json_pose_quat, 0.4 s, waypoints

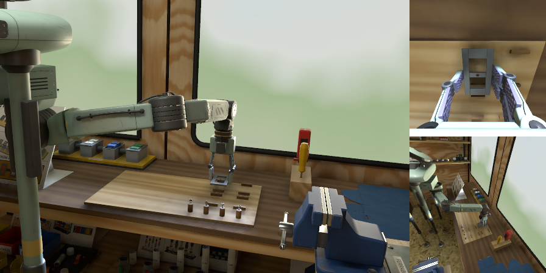R 760 -292 51, -1 0 -100, 32 -95 0, 57. Base. Camera -422 -911 529, 84 49 -24, 52 -86 4
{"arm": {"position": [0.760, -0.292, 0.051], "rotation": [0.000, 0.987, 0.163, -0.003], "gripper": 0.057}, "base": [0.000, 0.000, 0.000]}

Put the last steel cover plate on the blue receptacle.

{"arm": {"position": [0.760, -0.292, 0.086], "rotation": [-0.003, 0.987, 0.163, 0.000], "gripper": 0.048}}
